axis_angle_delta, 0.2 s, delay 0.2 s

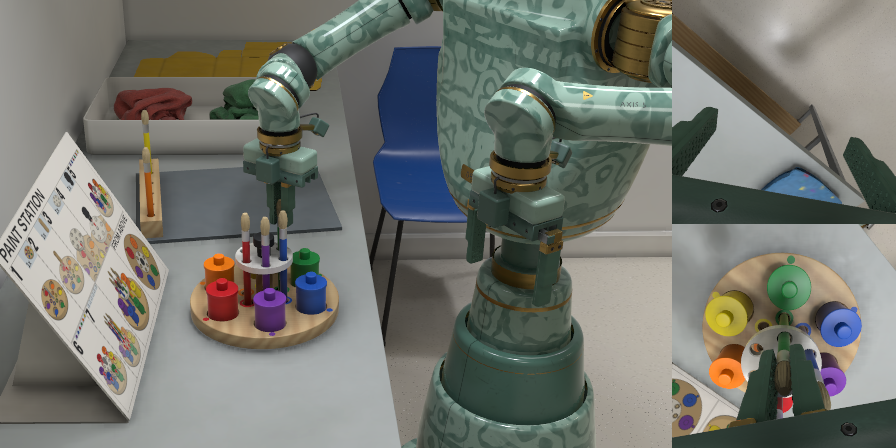R 457 -100 160, -1 0 -100, -44 90 0, 12. L 410 370 272, 1 0 -100, 0 100 0, 110. Base. Camera 1136 1109 843, -49 -75 -45, -84 54 1

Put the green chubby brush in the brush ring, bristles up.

right position: 0.0 0.0 -0.4; rotation: 0.19 0.46 -0.87 0.1; gripper: 0.0
left position: 0.0 0.0 0.0
base: 0.0 0.0 0.0
